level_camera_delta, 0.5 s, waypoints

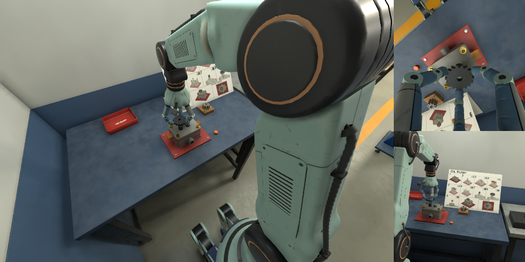R -71 416 425, -1 100 -1, -87 -1 49, 52, tips 0 -34 146, 30 17 146, -29 17 146. Camera 554, 0 76 65, 100 0 0

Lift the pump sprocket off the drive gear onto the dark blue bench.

R580500540501499500485t500507498i489493497m510495496
